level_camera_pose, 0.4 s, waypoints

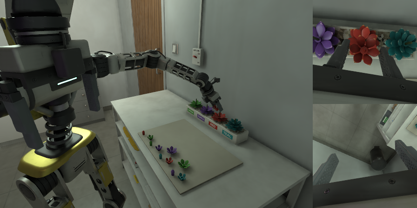R -152 133 247, 0 100 0, 38 0 92, 110. L 331 433 883, 52 84 16, 30 -1 -96, 57. Base. Camera 583, -2 41 91, 100 5 0
R462533312500600500538500592110 L583608471552584516530499404057 B500500500

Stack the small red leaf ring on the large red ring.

L588609473553584515527500404052
